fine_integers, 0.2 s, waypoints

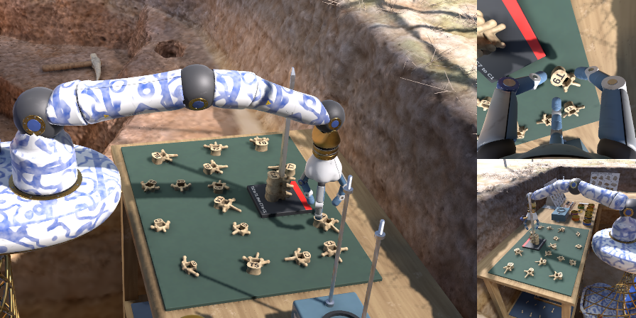R 705 -63 65, 6 4 -100, 57 -82 0, 56, tips 0 -26 146, 35 20 146, -36 21 146. Base. Camera 47 -1475 1110, 25 82 -52, 96 -26 6
70504,-6279,6501,-29792,-9281,-1027,5620,0,-2640,14644,3523,2048,14619,-3564,2056,14635,0,0,0

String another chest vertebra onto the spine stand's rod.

70401,-6306,4636,-29790,-9285,-1018,4745,0,-2143,14644,3124,1849,14619,-3166,1857,14635,-13,-7,-1
